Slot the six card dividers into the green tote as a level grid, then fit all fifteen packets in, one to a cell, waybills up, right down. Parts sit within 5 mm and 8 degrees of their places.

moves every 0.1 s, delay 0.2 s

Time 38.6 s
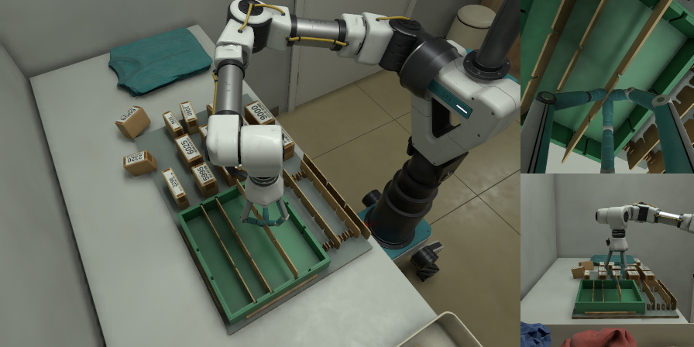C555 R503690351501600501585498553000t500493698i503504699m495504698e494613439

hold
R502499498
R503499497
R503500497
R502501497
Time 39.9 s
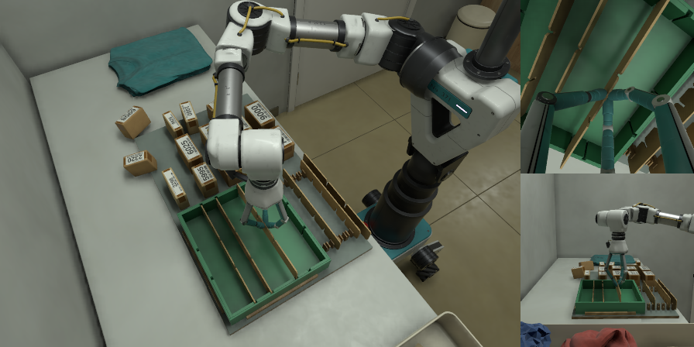C555 R503692351501600501585499553000t500493698i503504699m495504698e494614439

R500499502
R499500504
R499501504
R499503503
R500504503
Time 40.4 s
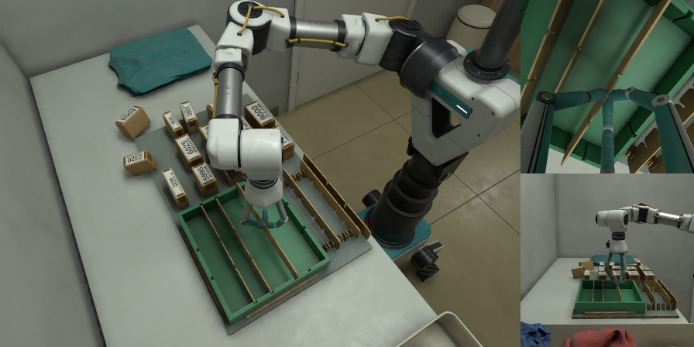C555 R503692352501600500585499553000t500493698i503504699m495504698e494614440

R500505502
R502506499
R503506496
R503507495
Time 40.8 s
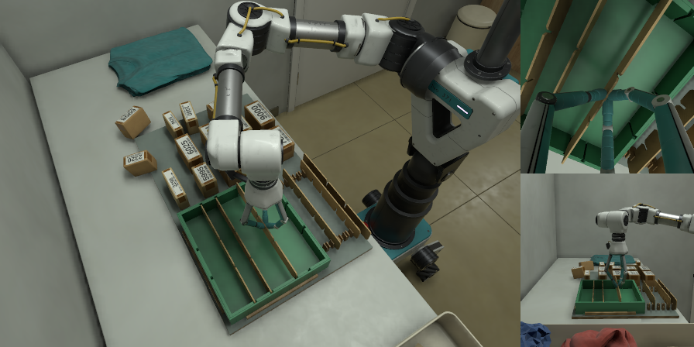C555 R503694352501600500585499553000t500493698i503504699m495504698e493615440

R503506497
R501506501
R499506504
R498506505
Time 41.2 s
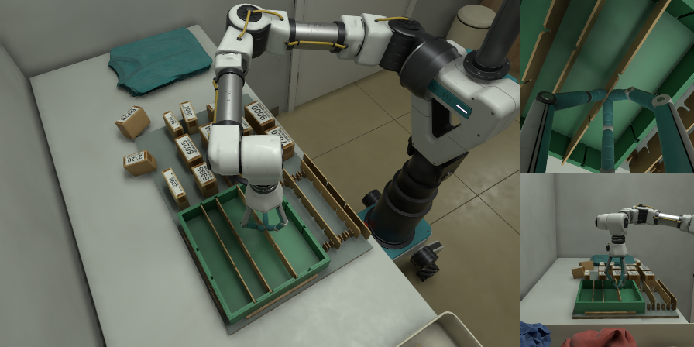C555 R503696351501600501585498553000t500493698i503504699m495504698e493616439

R499506503
R501506501
R502505499t500520492
R502504499
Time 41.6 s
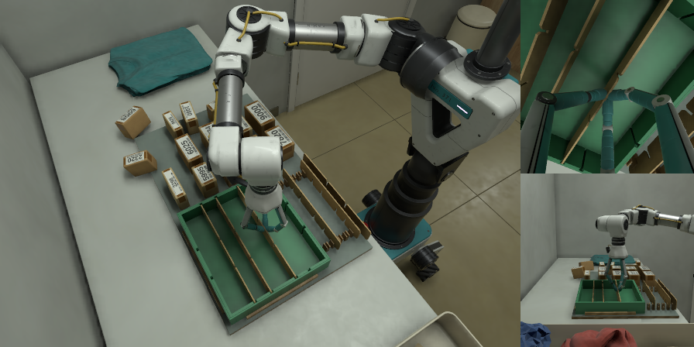C555 R503698352501600500585499553000t500493698i503504699m495504698e493617440

hold
hold
Rt500515494i482488491m517489492
R501499500t500505498i494496497m506496497
R501497500t500499500i501500500m499500500
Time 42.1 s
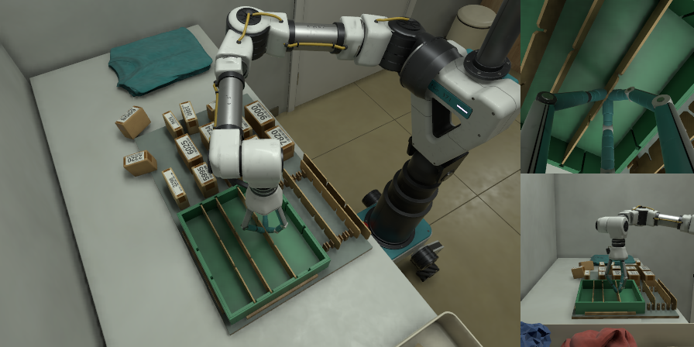C555 R503699352501600501585499553000t500493699i503504699m495504698e493618439

R501494500t500499500i501501500m499501500
R501481500t500499500i501501500m499501500
R502468500t500498500i502501500m498501500
R506465502t500497500i502501500
R514471506i503501500
R528482514i505501500m498500500e502487512
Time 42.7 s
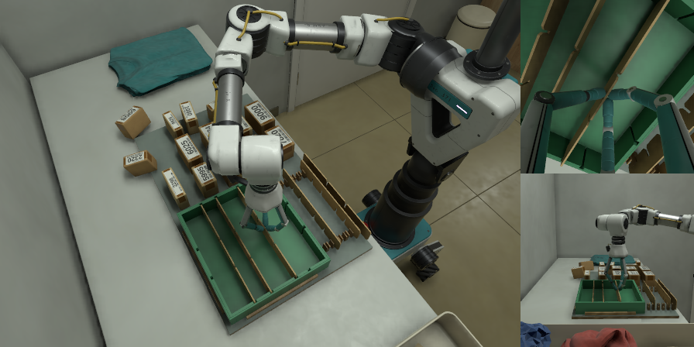C555 R503695352501600501585499553005t500491699i505506699m493506698e493616440

R543491523t500499500m498500501
R558496532500501500500m498501501
R567498538m498501501
R572499540500501500500i501500500
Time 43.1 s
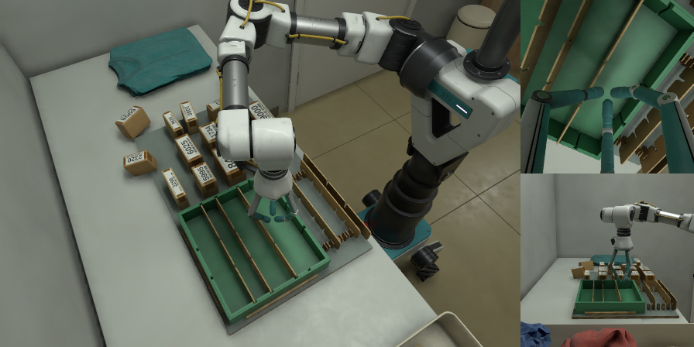C555 R509688355501600500585499553011t500488699i510507699m491506699e494611442

R573499541
R571501539e502492508
R565503536501501500500
R552507529
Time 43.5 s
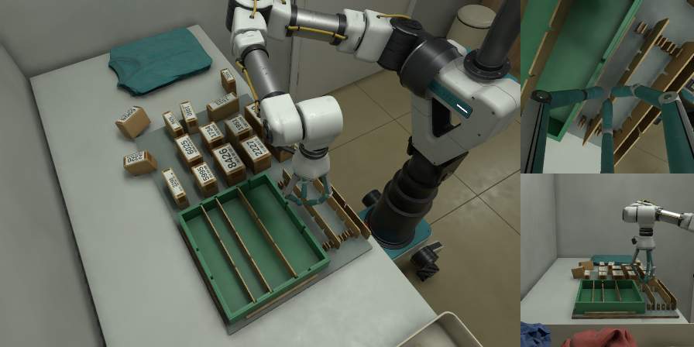C555 R531688368500600500585500552013t500487699i511507699m489507699e494609448

R538509521
R522508512
hold
hold
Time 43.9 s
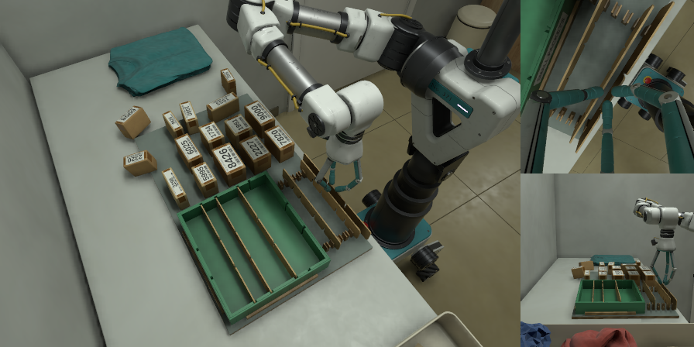C555 R548689378499600500586501551013t500487699i511507699m489507699e495607447

hold
hold
hold
R501505499
R501510499
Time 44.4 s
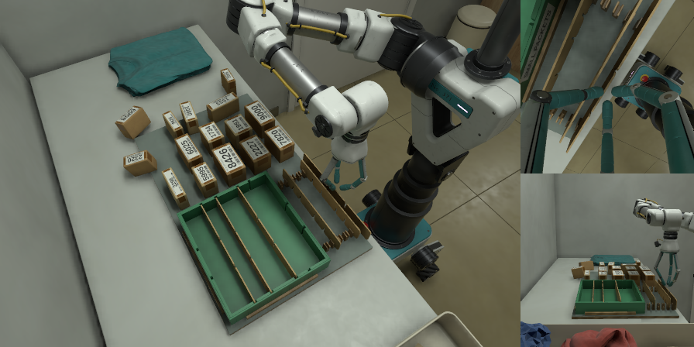C555 R551691380500600501586500551013t500487699i511507699m489507699e495607447

R501514499
R502514499
R502510500
hold
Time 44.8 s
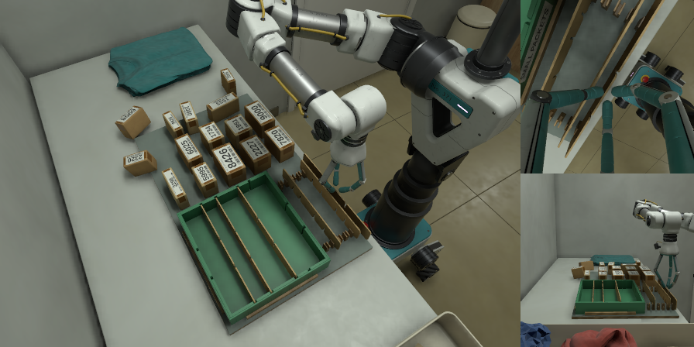C555 R551694380500600501586499551013t500487699i511507699m489507699e494609446

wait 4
Rt500501500i498499500m502498500
Rt500504500i496497500m504497500
hold
Rt500504501i496497500m505498500
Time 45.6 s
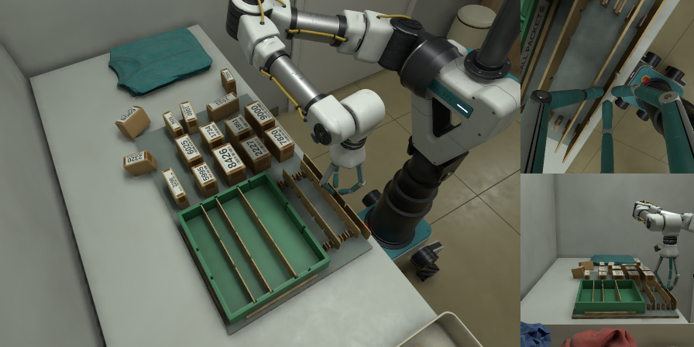C555 R551696380500600501586500551013t500488699i511507699m489506700e494611446

Rt500499500i496498500m505497500
Ri496497500m500500499
Ri495497500
Rt500509497i492495496m509494496
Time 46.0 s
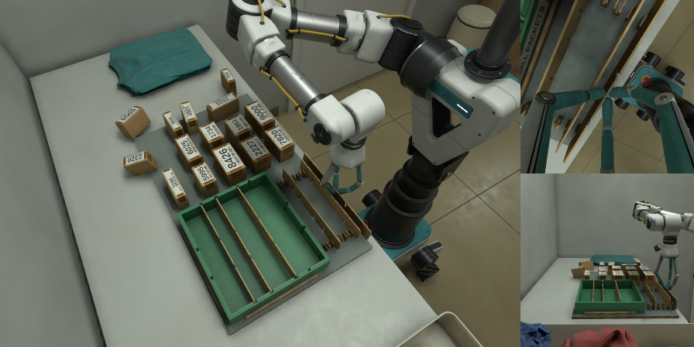C555 R551696380500600501586500551004t500490700i507504700m494504700e494611446

Rt500517494i483490491m520489492
Rt500523491i476486486m527485487
R501498499t500521492
R501491499
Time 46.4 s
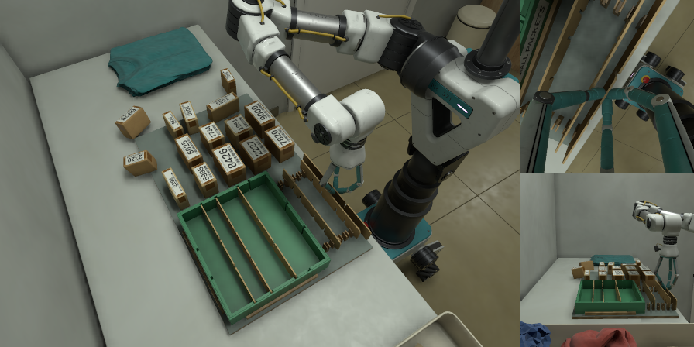C555 R551696380500600501586500551000t500491699i504503699m495503699e494611446

R501481499
R501466500
R501456499
R496459497
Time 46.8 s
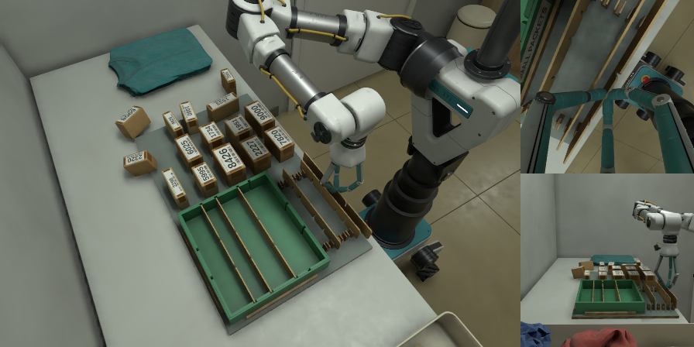C555 R551694380500600501586500551000t500493698i504503699m496503699e494610446

R489470492e503488512
R472484483500500500500e501498509
R456493473e499504507
R439497464
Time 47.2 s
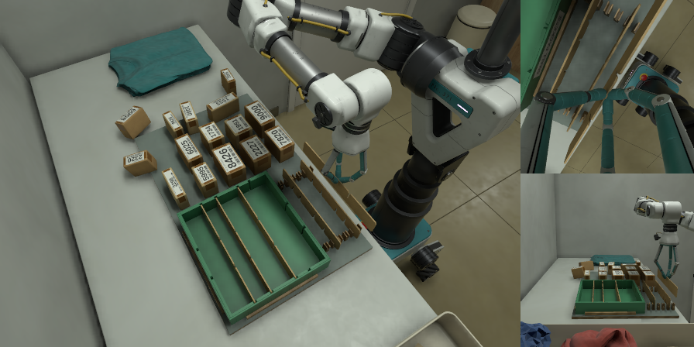C555 R549681378500600500586500551000t500493698i504503699m496503699e496603449

R430499459
R428503458
R431506461
R445511469500500501500
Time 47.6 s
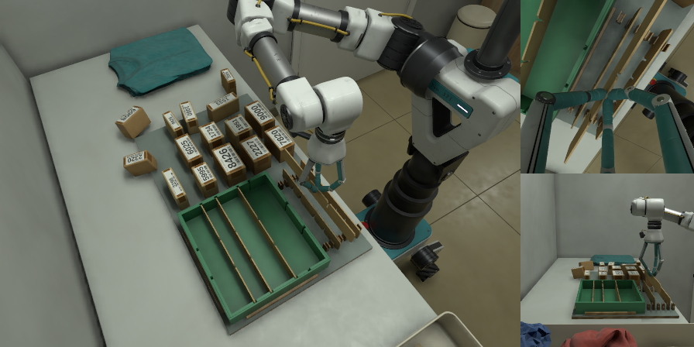C555 R533680369501600500586499551000t500493698i504503699m496503699e495606449

R462512478
R479510487
Re500500498
R498502497
